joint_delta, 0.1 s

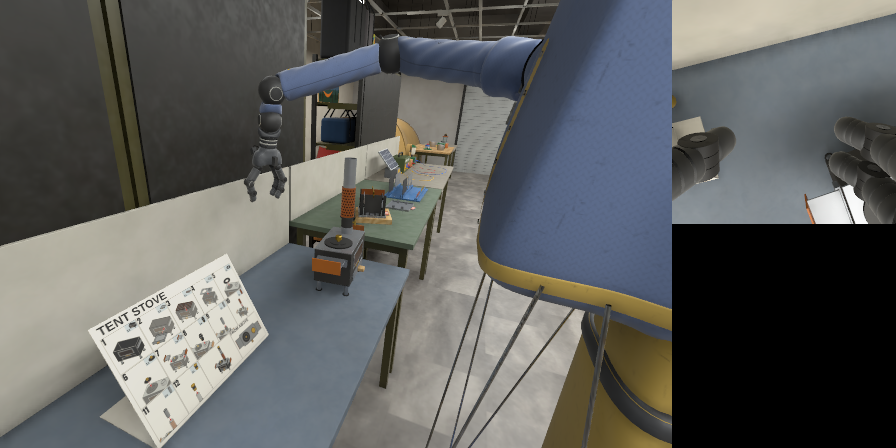R joints 104 34 -119 87 -66 3 -113, 910 -280 406, 15 -5 -99, -26 -97 1, 76, tips 0 -50 176, 15 49 178, -15 49 178. Torso joints 899. Base. Camera 182 664 721, 39 -85 -34, -90 -43 5

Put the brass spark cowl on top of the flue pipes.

R463451507460516489525501t500499500i500500500m500501500 B500500500
